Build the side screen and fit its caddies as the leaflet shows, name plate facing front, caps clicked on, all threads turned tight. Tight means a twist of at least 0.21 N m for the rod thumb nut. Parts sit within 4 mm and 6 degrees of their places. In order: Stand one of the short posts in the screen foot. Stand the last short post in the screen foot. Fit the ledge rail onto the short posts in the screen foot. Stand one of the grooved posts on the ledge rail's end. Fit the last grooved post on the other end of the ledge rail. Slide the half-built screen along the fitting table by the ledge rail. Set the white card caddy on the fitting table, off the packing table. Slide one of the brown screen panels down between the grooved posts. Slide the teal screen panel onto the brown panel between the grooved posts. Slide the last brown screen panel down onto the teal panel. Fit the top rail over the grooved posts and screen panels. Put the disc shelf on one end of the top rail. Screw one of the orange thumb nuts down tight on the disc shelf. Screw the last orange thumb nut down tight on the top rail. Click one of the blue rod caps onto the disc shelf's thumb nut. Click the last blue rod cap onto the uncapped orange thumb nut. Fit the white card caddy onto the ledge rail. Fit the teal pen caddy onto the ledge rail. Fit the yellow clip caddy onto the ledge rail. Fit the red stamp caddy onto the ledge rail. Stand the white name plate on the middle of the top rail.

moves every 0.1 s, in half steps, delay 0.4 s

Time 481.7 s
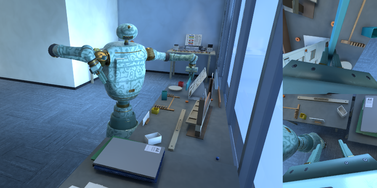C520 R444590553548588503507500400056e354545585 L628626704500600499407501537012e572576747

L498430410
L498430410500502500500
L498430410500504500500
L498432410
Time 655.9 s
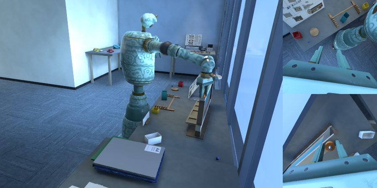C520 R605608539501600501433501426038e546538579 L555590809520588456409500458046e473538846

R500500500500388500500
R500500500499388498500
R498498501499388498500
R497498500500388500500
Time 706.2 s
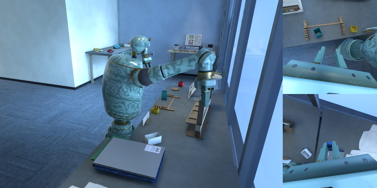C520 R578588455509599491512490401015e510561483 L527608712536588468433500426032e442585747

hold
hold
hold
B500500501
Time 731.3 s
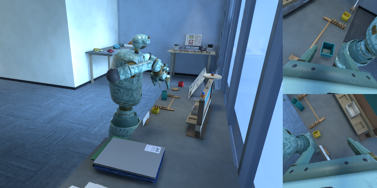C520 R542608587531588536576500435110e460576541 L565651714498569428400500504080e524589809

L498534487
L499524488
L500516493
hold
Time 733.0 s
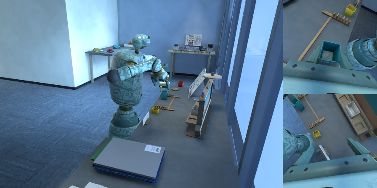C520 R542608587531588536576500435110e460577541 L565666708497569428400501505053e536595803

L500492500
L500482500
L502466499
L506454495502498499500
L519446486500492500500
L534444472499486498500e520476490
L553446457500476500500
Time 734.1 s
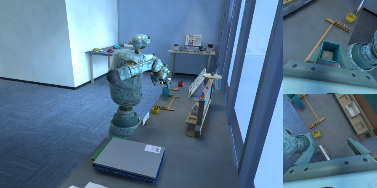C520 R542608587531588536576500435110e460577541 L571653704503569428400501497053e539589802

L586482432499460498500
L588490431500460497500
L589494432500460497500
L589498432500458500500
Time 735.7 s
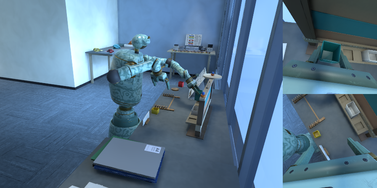C520 R542608587531588536576500435110e460577541 L639643651563570467454500411053e576593733

hold
L500504500506500501500
L500508497510500503500
L499512496512500503500
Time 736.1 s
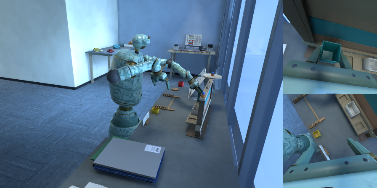C520 R542608587531588536576500435110e460577541 L642643649565569469457500410053e576594730

L500512497512502503500e498492474
L499510498510502503500
L500506500
L498508501
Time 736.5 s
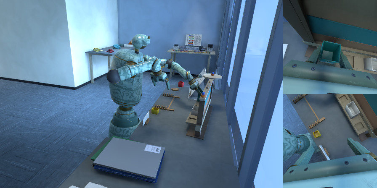C520 R542608587531588536576500435110e460577541 L642645648564572473457505410053e575594727

L500506500
L499502496
L501500492
L500500497496500498500
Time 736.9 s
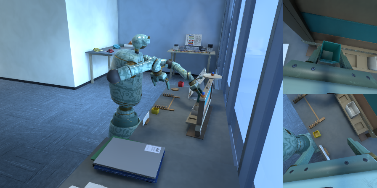C520 R542608587531588536576500435110e460577541 L642647648563574476456508410053e575593724

L497502500490500497500
L496504505486500495500
L496506505484500495500
L496508505488500497500
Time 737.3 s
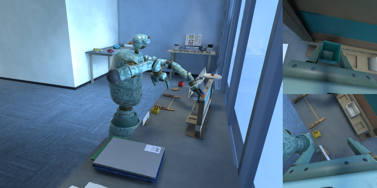C520 R542608587531588536576500435110e460577541 L643648648563574476457508410053e575594724

L498508504492500499500
L497508502
L497506502
hold
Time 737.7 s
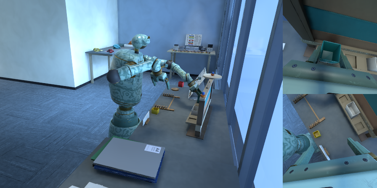C520 R542608587531588536576500435110e460577541 L642649649566569471457502410053e575596728

hold
L499500498500502500517
hold
hold
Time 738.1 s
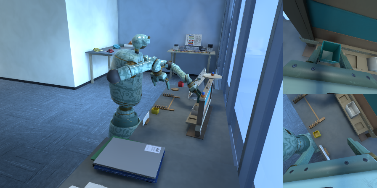C520 R542608587531588536576500435110e460577541 L642650649566568469457500410053e575597730

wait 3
L494492505
L486484508
L475474513
L466464518500498500500
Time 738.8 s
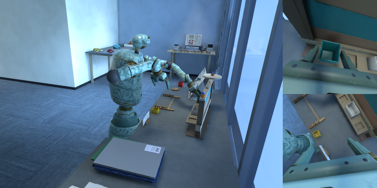C520 R542608587531588536576500435110e460577541 L642650649566569468457500410070e575598730

L453458524e504468539
L442460530501494504503
L430474536501490509500
L421490541502486513503
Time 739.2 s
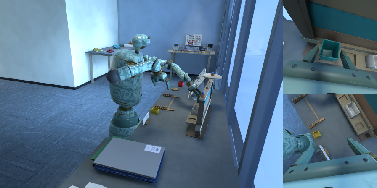C520 R542608587531588536576500435110e460577541 L639648651566568468457500410070e575596733

L414510545504480519500e499484526
L408526550505476524500e499484516
L403534551504474526500
L402534552504472526504
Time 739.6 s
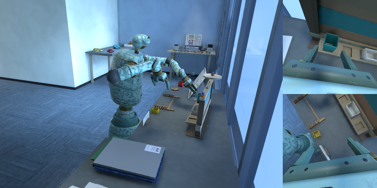C520 R542608587531588536576500435110e460577541 L625640658565571472461499408075e576590744

L402536552506472525500
L401536550506472525500
L401536550506472528500
L402534549504472526500
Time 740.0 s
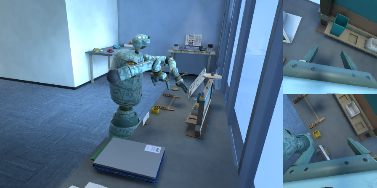C520 R542608587531588536576500435110e460577541 L605646668556582484478496403079e575588748

L413530544505476524500
L430524536504480519500
L450518527503486515500
L467512516504492509500
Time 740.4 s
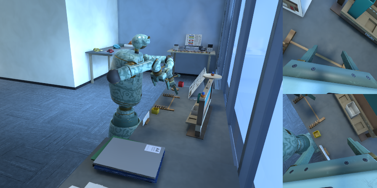C520 R542608587531588536576500435110e460577541 L587652677544590495496496400079e575587749

L481506509
L494500502501498502500
hold
hold
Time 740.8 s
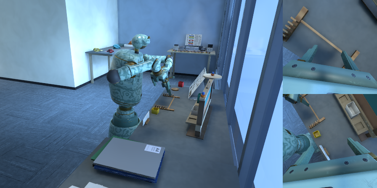C520 R542608587531588536576500435110e460577541 L572658684531595502510499401079e575587750

B500500499
B498500493
B495499482
B492499468
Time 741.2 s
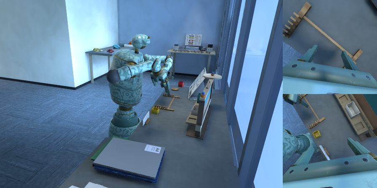C520 R542608587531588536576500435110e460577541 L570658685529595504512500401079e575586749

B489499455
B486499444
R498498501 B484499435
B482499429
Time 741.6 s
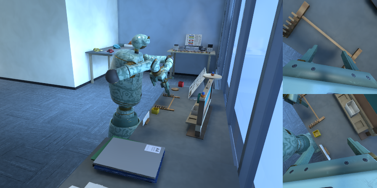C520 R538608584532588535574500433110e451577541 L569658682529596503509500400079e577586744

B481499425
B480498423
B481498424
B482499428
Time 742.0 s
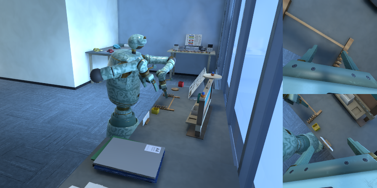C520 R514608574538588529561500421110e420577547 L562658664529596498492500400079e580586723

B483499434
B485499443
B488499455
B492499467
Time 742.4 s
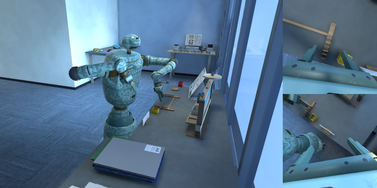C520 R482608566543588520542500409110e384577561 L548658644528596491470500405079e579586697

B495499480
hold
hold
hold
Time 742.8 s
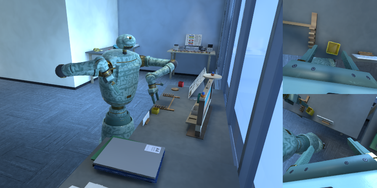C520 R458608566546588513528500404110e363577574 L536658633527595487455500410079e575586682

hold
hold
L500510500
L504522499
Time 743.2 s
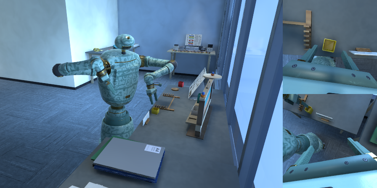C520 R455608566546588512526500403110e361577576 L534658631526595486453500412079e575586680

L506540498
L508552497498498501500
L506556498
L508550497
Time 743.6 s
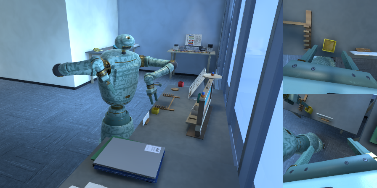C520 R455608566546588512526500403110e361577575 L534659631526596486453500412079e575587681

L506544498
L504540499
L502528499
L502516499
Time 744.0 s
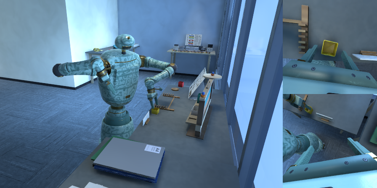C520 R455608566546588512526500403110e361577575 L536671630526596486454500411079e574597682

L500508500
hold
hold
L500498500500500500460
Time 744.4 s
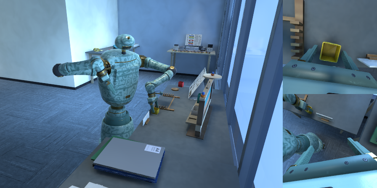C520 R455608566546588512526500403110e361577575 L537678629526596486454500411079e574602682

L500498500500500500460
L500498500500500500460
L500498500500500500490
L500498500500500500490
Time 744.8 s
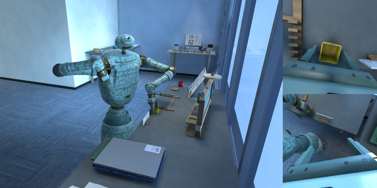C520 R455608566546588512526500403110e361577575 L537679630526596486454500411077e573602682

L500500500500500500490
hold
hold
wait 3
L501492502
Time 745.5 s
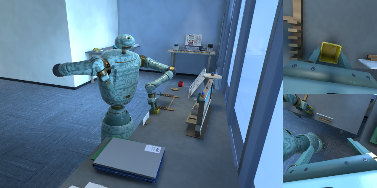C520 R455608566546588512526500403110e361577575 L537679629526596486454500411053e573602682

L501482502
L501468502
L504456499
L519448499
L536444498
L560446498
L578452498502498499500
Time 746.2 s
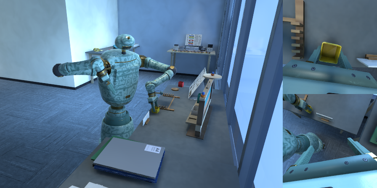C520 R455608566546588512526500403110e361577575 L538674630526596486454500411053e575598683

L591460495
L600466494
L605474495
L605482495500498500500
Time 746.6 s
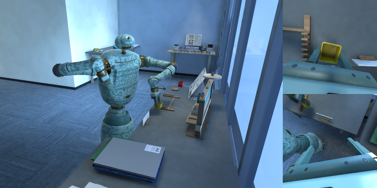C520 R455608566546588512526500403110e361577575 L547663629526596486454499411053e578589691

L605488495
L606494496500498497500
L606498496
L606500496499498498500
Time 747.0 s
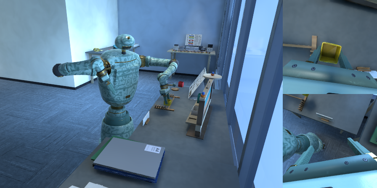C520 R455608566546588512526500403110e361577575 L568656628526596487455500411053e581587701

L605500495
L607500494
L605500495502498499500
L602500494
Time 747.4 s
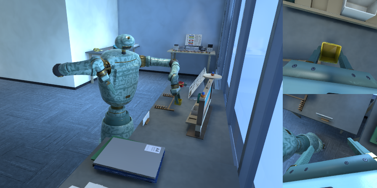C520 R455608566546588512526500403110e361577575 L591655627526596487456500410053e581589705

L590500494
L574500496
L550500498
L530500498
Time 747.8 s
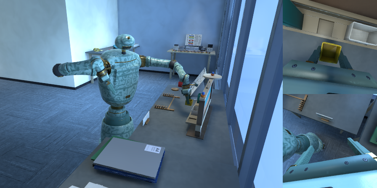C520 R455608566546588512526500403110e361577575 L614655626526596488457500410053e581591700

L513500498
hold
hold
hold
